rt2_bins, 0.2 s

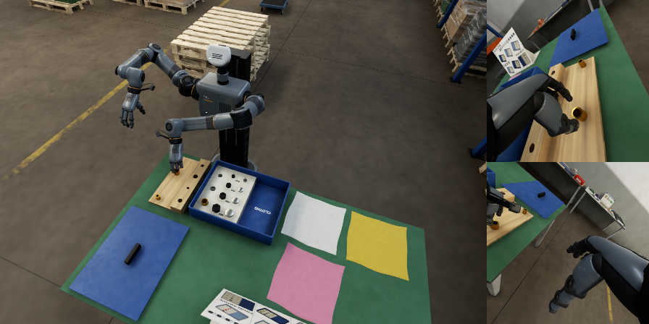R 429 -331 1060, 0 0 -100, 100 0 0, 96, tips 17 -13 122, 29 106 123, 6 107 125, -18 107 121. L 535 -49 909, 0 0 -100, -87 -50 0, 24, tips 17 -18 123, 26 -74 125, 6 -44 75, -13 -41 67. Base. Camera 1229 587 1985, -61 -23 -76, -38 92 3

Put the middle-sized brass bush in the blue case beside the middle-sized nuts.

0 128 128 128 128 128 128 0 128 128 128 128 128 128 128 128 128 128 128 128 128 128 127 128 128 128 190 128 128 128 128 128 128 128 128 128 128 128 128 128 128 128
